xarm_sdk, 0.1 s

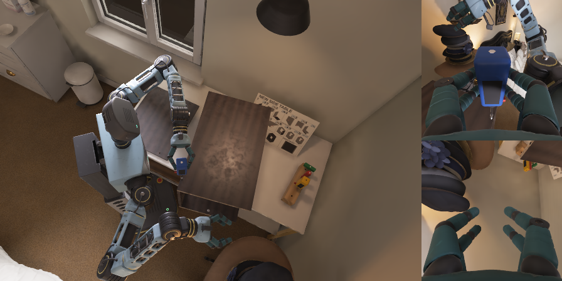R 331 -474 1420, 82 -29 -50, 34 94 0, 40, tips 18 -28 131, 19 28 131, -19 29 131, -19 -28 131. L 255 -174 1364, -23 -94 -25, -97 24 1, 34, tips 18 25 130, 19 -25 130, -19 -25 130, -19 26 131. Base. Camera 171 -523 2448, 20 36 -91, 95 -32 8
right.set_servo_cartesian([330.8, -474.1, 1420.1, 179.5, 60.1, 159.6])
right.set_gripper_position(306)
right.move_thumb(18.3, -28.1, 130.7)
right.move_index(18.6, 28.3, 131.3)
right.move_middle(-18.6, 28.5, 131.0)
right.move_ring(-18.6, -27.9, 131.1)
left.set_servo_cartesian([254.5, -174.1, 1364.0, 177.9, -75.4, -101.6])
left.set_gripper_position(262)
left.move_thumb(18.4, 25.3, 130.2)
left.move_index(18.6, -25.3, 129.9)
left.move_middle(-18.6, -24.8, 130.2)
left.move_ring(-18.6, 25.6, 130.6)
base.move(0.0, 0.0, 0.0)

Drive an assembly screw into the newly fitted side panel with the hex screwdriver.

right.set_servo_cartesian([331.2, -474.3, 1420.0, 179.6, 60.1, 159.7])
right.set_gripper_position(309)
right.move_thumb(18.2, -29.0, 130.7)
right.move_index(18.6, 28.2, 131.4)
right.move_middle(-18.6, 29.0, 130.9)
right.move_ring(-18.6, -28.2, 131.2)
left.set_servo_cartesian([254.7, -173.9, 1361.6, 178.6, -75.2, -102.9])
left.set_gripper_position(149)
left.move_thumb(18.4, -11.5, 112.7)
left.move_index(19.6, 27.7, 87.5)
left.move_middle(-17.6, 28.2, 84.8)
left.move_ring(-17.6, -28.5, 87.5)
